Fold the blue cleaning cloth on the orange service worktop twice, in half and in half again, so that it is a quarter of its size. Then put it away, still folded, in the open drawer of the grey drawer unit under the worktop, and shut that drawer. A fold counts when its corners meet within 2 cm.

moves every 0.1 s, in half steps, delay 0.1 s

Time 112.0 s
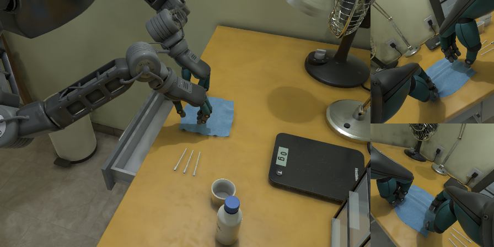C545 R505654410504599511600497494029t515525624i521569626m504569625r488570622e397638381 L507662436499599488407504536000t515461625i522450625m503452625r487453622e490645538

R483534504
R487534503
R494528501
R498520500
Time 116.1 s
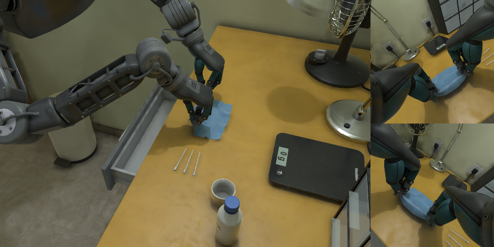C545 R510652409497599511599504490000t515537626i521549625m504549626r488546622e403636382 L516652434492599491409496540000t515461625i522450625m503452625r487453622e493639534

R524494493501500506500 L527494492
R515496495499500504500 L515498495501500502500
hold
L502500499
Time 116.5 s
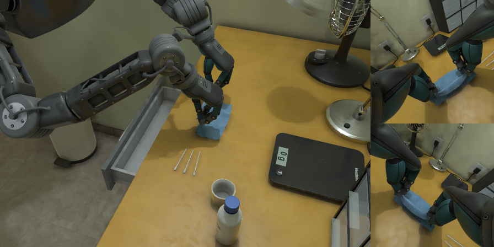C545 R514650408493599512599508490000t514537626i521549625m504549625r488546622e410633384 L521651432488599493409492540000t515461625i522450625m503452625r487453622e495636530

hold
hold
R504504499501500502500 L504502499500500502500
R511508496501500504500 L511506498501500504500
R520512494503500507500 L520512494502500509500
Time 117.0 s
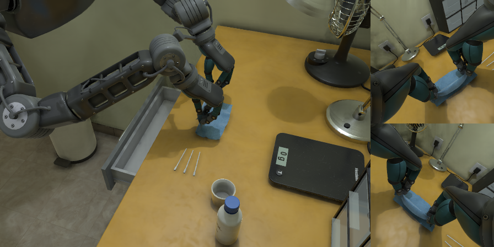C545 R514651407492599512599510490000t514537626i521549625m504549625r488546622e412633385 L521651432487599493409491540000t515461625i522450625m503452625r487453622e495636530

R525516491502500509500 L527518492502500511500
R527524492502500511500 L529524492504500511500
R526528494502500511500 L526528494504500509500
R522526495502500511500 L522530493504500509500
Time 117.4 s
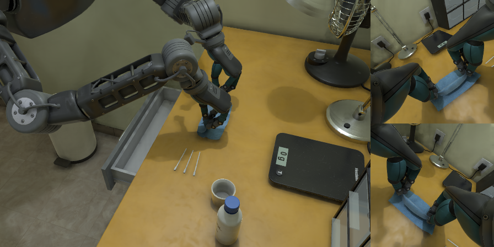C545 R519654406486598514598515490000t514537626i521549625m504549625r488546622e416631387 L526655431481598495410484540000t515461625i522450625m503452625r487453622e495635528

R517524496500500508500 L518528494503500507500
R511518496501500506500 L513520497503500505500
R507514497 L508512500501500502500
L502506500
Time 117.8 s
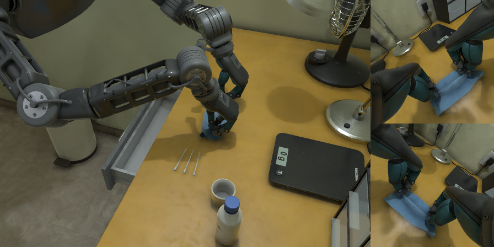C545 R522659405480597514597522490000t514537626i521549625m504549625r488546622e421629390 L529660430476597498411478540000t515461625i522450625m503452625r487453622e494634525

hold
R500500500 L500502500
hold
hold
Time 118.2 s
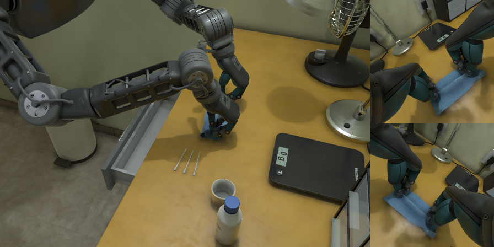C545 R522660405479597515597522490000t514537626i521549625m504549625r488546622e421629391 L530661430475597498411478540000t515461625i522450625m503452625r487453622e494634525

hold
R498496501 L498498500
R493492503 L498496500
R489490502 L498494500
R487490503499500498500 L498494501
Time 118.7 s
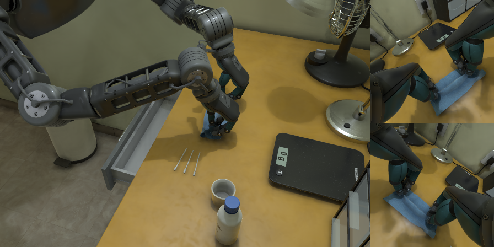C545 R522659405479597515597522490000t514537626i521549625m504549625r488546622e420630390 L529660430475597498411478540000t515461625i522450625m503452625r487453622e494634525

R487494503500500500500 L496496501
R489500504
R491504502 L498502501
R495504503500500502500
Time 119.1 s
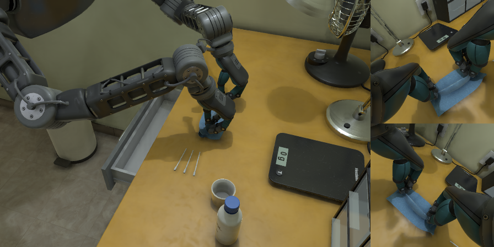C545 R519658406480597515597522490000t514537626i521549625m504549625r488546622e419631389 L529660430475597498411478540000t515461625i522450625m503452625r487453622e494634526

R498502501
hold
hold
hold
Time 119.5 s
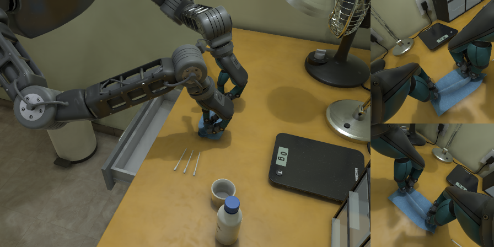C545 R519658406479597514597523490000t514537626i521549625m504549625r488546622e419631389 L529660430475597498411478540000t515461625i522450625m503452625r487453622e494634526

hold
Rt501508498i500498500m500501500r500503500 Lt501488496i499506498m501501499r500498500
Rt501498499i500509502m500511501r499510501 Lt500501499i500494501m500490501r500493500
Rt500486499i500519501m500517500r499520501 Lt500515499i499482501m500478500r498474502
Rt500481499i499520500m500519500r499527501 Lt500521500i499481500m500476500r499476500
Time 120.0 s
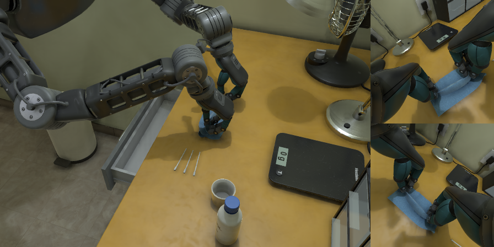C545 R519658406479597514597523490002t515538625i522554626m504555626r487553622e419631389 L529660430475597498411478540000t515461625i521449626m504447626r487448622e494634526

Ri499515500m500512499r501518499 Lt500518500i499481499r501483500
Ri500509499m500510500 Li500488499r502493499
Ri500504499 Lr501497499
hold
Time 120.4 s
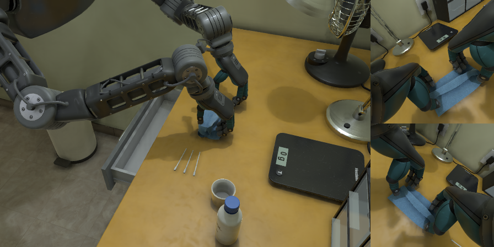C545 R519658406479597514597523490038t515520624i521573626m504572625r488574622e419630389 L529660430475597498411478540039t515481625i521427626m504426625r487426622e494634526

hold
hold
R498498500500500498500 L500498500t500499500
R496492499501500494500 L498492501499500498500e506496508
R495484497500500490500 L495484505494500492500
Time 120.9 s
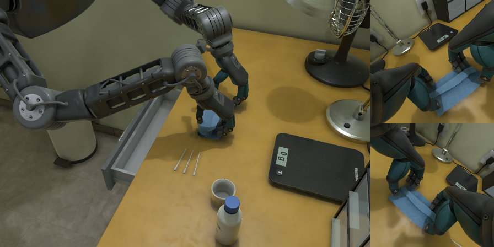C545 R519658406481597515597521490040t515519624i521574625m504574626r488574622e418631389 L529659430476597497411479540040t515481625i521425626m504426625r487425621e495634526

R493476496500502484500 L490474508491500486500
R490470498501502480500 L485470511490498483500
R486470497499500477500 L483466510490500481500
R488474497499500479500 L484472508492500482500
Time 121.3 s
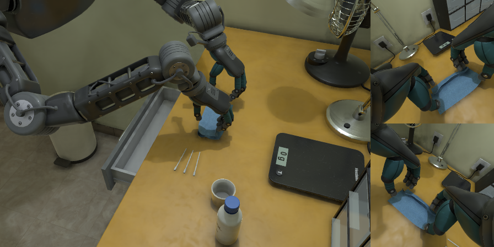C545 R517653406492599515599510489040t515519624i521574625m504574626r488575622e414633386 L527654432485599491409490540040t515480625i521425626m504426625r487425621e495635530

R492480500499500485500 L488480507493500486500
R496490501500500492500 L493488504496500491500
hold
R500498500
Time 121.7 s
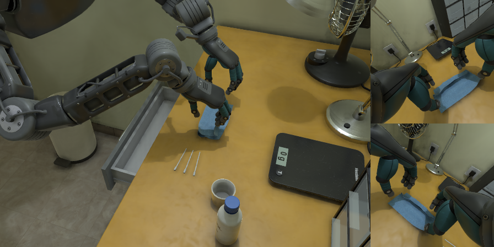C545 R516649406502599514599500489040t515519624i521574625m504574626r488575622e408635384 L525650433495599487409500541040t515480625i521425626m504426625r487425621e495637534

hold
hold
hold
R498504501499500498500t500507500i500494500m500493500r500494500 L494502499499500498500t500494500i500507500m500506500r500505500
R492506506499502494500t500513500i500488500m500487500r500488500 L488504497497502495500t500487500i500513500m500512500r500512500
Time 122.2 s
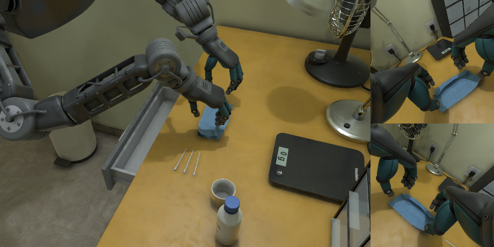C545 R516649406502599514599500489040t515519624i521574625m504574626r488574622e408635384 L525650433495599487409500541039t515480625i521426626m504426625r487425621e495636534

R487510511500504490500t500512500i500488500m500487500r500488500 L481510495496504493500t500488500i500513500m500512500
R484512517501504488500t500510500i500494500m500494500r500494500e468516495 L475514494494504490500t500490500i500507500m500506500r500511500
R483514519499504487500t500503500i500494500m500495500r500495500 L473514492493504488500t500496500i500505500m500505500r500505500
R484514517499504485500t500503500 L473514492493506488500t500498499i500503499m500502499r500504500
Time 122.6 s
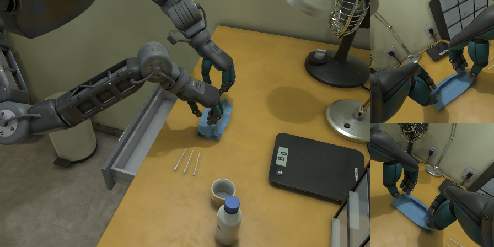C545 R513652408510599513599491486013t515533624i521562626m504561626r488562622e402638383 L520652431501598483410509543012t515466625i521439626m504439626r487440621e494640536

R489518514501504488500t501505499i500495499m500496499 L479520493494504490500t501490497i500508498m500505499
R494524509500502492500t500502500i500499499m500499499 L489524495496502493500t500499500i500501500m500502500
R503528503 L499528494
R508530500500500498500 L509530496m500499500
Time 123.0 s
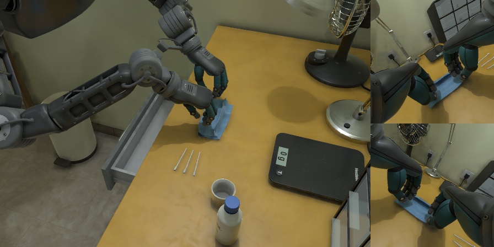C545 R512655410517598513598485485006t515536624i521558625m504558625r488559622e397641384 L518656430506598480412515544004t516462624i521444625m504442625r487441621e492642538

R511530496 L511530496
R511528496 L511526498
R509520498 L507518497
R504512499 L507512497
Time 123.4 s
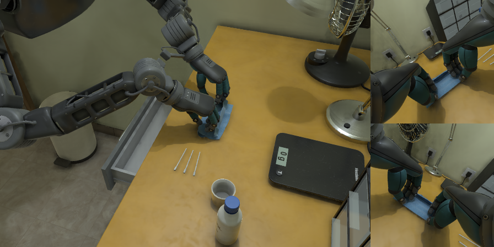C545 R514661410517598513598485485008t515535624i521558625m504558625r488559622e397643385 L520662429506598479412515544008t515465624i521442626m504441625r487441621e491644539

R502506499
hold
L500502500
hold
Rt500493500i500507500m500507500r500506500 L502502500t500506500i500494500m500495500r500494500
R507504497501502504500t500478499i500519500m500516500r500518500 L507502497501500502500t500521500i500484500m500487500r500485500
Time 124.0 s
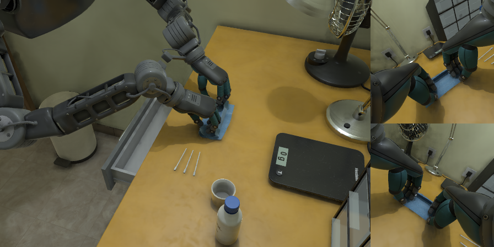C545 R515662410517598513598485485008t515535624i521558625m504558625r488559622e397643385 L520663429506598479412515544008t515464624i521442626m504441625r487441621e491644539

R513504497500502508500t500474499 L514502495503498507500t500526499i500483500m500482500
R517506496502504511500t499473499m500513500r500512500 L518504494504496509500t499526499i500487500r500489500
R517510496503504513500t499481499i500504500 L518508494505496512500t499518498r500493500e508486481
R513510497503504513500t499486499 L514510495505498512500t499511499
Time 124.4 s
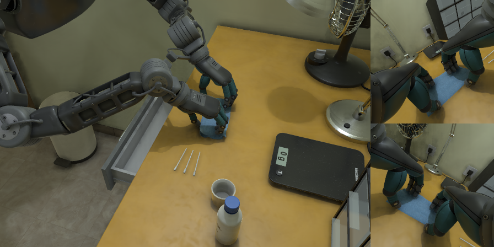C545 R518662409514598514598489483044t516516623i521576625m504574625r488577622e401642386 L523663428503598481411511543046t516485624i521425626m504424625r487426621e491643537

R507510497502502511500t499500501i500499500m500498500r500494500 L511510498506498510500t499505500i500503499m500501500r500501500
R500510498501502506500t500518501i500493500m500495500 Lt500487501i500509499m500504500r500506500
R498510500t502532497i500487498m500492499 L500506500t501472498i500514497m500506499
Rt503534493i499484497m500492498 Lt502464494i500517496m500507498
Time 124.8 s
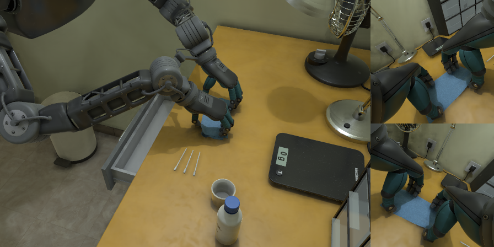C545 R520662408507599515598495481041t515517624i521573625m504574624r488573622e406640388 L526663427497599484409504542046t516488623i521429625m504426624r487427621e492640534

Rt502521495i500488498m500491499r500495500 Lt501476495m500508499r500505500
Rt500504500i500495500r500492500 Lt500494499i500505500m500506500r500508500
Rt499498502i500497500m500494500r500490500 Lt499501502i500503501m500506501r500510500
Rt499497502m500495500r500491500 Lt499503502m500505501r500508500
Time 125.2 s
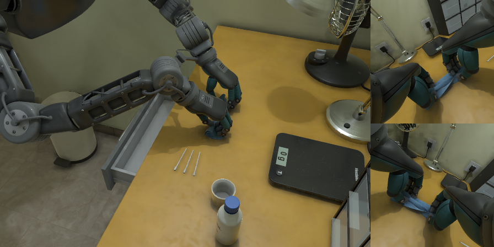C545 R520662408508599514598495481005t517542619i521560623m504565623r488569621e406641388 L526664427497599484409504542007t517460619i521442622m504434623r487432622e492640534

Rt499496502i500499501m500497501r499493500 Lt499504502i500501501r500506500
Rt499495502i500501501r499495500 Lt499505502m500502501r500506500
Rt499494502i500501501m500499501r500496501 Lt499505502i500499501m500501501
Ri500501501 Lt500504501i500499501r500504500
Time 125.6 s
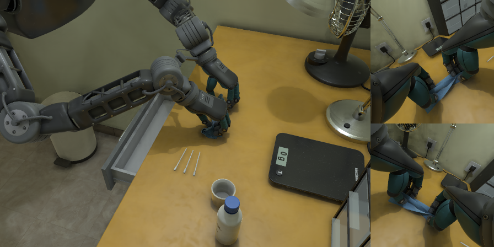C545 R520662408507599514598495481007t516537622i521559624m504559624r488559621e406641388 L526664427497599484409504542009t516465622i521444623m504439623r487441622e492640534

Rt499496501r500498500 Lt500504501m500501501
Ri500501501m500501501r500498500 Li500500501r500502500
Rt500497501 Lt500503501
Lr500502500
hold
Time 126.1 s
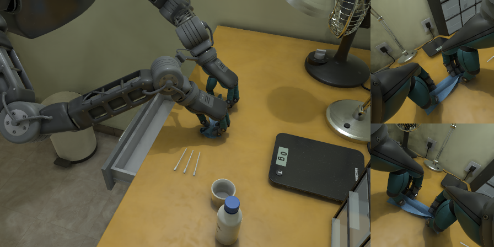C545 R520662408507599514598495481013t515532623i521561625m504558624r488556621e406640388 L526663427497599484409504542013t516470623i521443625m504441624r487445622e492640534

Lm500500501
Rt500498501i500502501m500503502r499501501 Lt499503501i500498501m500498502r500499500
R494510499t500490501i501511501m500513502r499511502 L497506505t499511501i500488501m499488502r500487501
R492508498t500481501i501521501m500522502r499521502 Lt499519501i500480501m499479502r500475501
Rt500479500i500523499m500527501r500525501 Lt500521500i500477500m500474501r501472500
R497510497t500484499i500516499m500522500r500521500 Lt500519500i500481499m500479500r501482499
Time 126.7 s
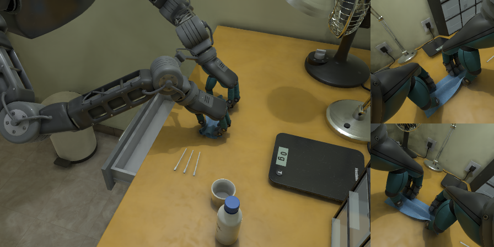C545 R520662408507599514598496481033t515521625i521571626m504567625r488564622e406640387 L526663427497599484409504542031t515478624i521432626m504432625r487433623e493640534

Rt500491499m500518499r500518498 Lt500515499m500483499r500489499
Rt499494499m499513499r500516497 Lt499513499r500495499
Rt499495500r500512498 Lt498510499m500499500
Rt499495500r500502500 L495506503t497507499m500504500
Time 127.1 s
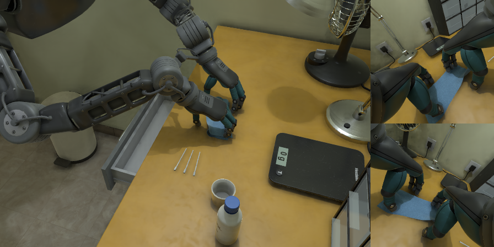C545 R520662408507599515598496481066t516508624i521587625m504591624r488590621e406640387 L526663427497599484409504542068t517494624i521413625m504408625r488413622e493640534

Rt499495500m499502501r500495501
Rt499495500m500499501r500493501 Lt497503500
Rm500498501 Lt497501500
R496508501m500496501
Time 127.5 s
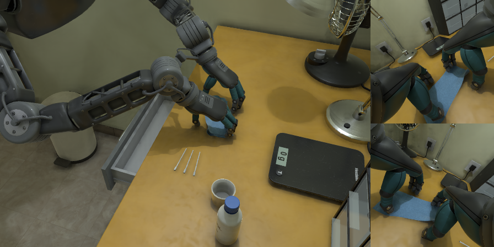C545 R520662408507599515598496481070t515505624i521587625m504594624r488590621e406640387 L526663427497599484409503542071t516498624i521413625m504412625r488412622e493640534

R496504501m500496501 L497500503t497500500
R496498501t499499500m500495501 L497494503t496499500
R498486500500496502500t500501500 L499484506500496500500
R502474499500490502500t500503500m499496501 L500472508500492500500t500497500
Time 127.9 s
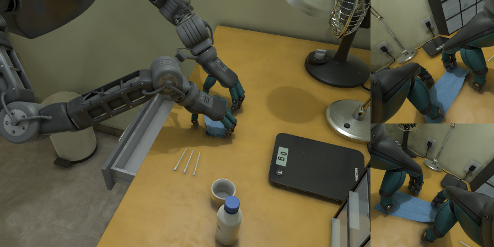C545 R520662408507599515598496481071t515503624i521587625m504590625r488588621e406640387 L525663428496599485409503542070t514498624i521413625m504412625r488412622e493640534

R509464496498480501500m500498500 L503462515502488500500t502497500
R513460497497472503500 L503460523504482501500
R515460497497468503500t500501500m500500499 L501462529505480503500
R515464497497470503500 L499466529505480503500
